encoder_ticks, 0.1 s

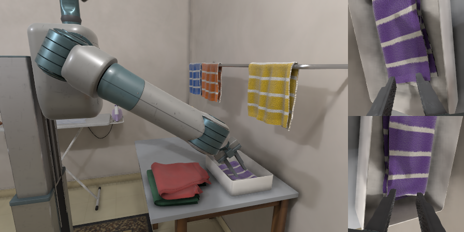R joints 60 15 -91 79 28 -66 -11, 736 -29 891, 56 1 -83, 83 0 56, 40. L joints 50 26 -75 86 24 -67 -24, 735 140 890, 56 1 -83, -83 0 -56, 40. Torso joints 891. Base. Camera 214 -854 1392, 23 94 -24, 97 -24 0
2730,2220,1016,2949,2364,1296,1920,40,2622,2348,1192,3028,2323,1288,1770,40,891,0,0,2048

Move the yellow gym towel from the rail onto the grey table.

2745,2241,1024,3027,2372,1240,1935,43,2629,2372,1199,3104,2325,1235,1785,43,891,0,0,2048
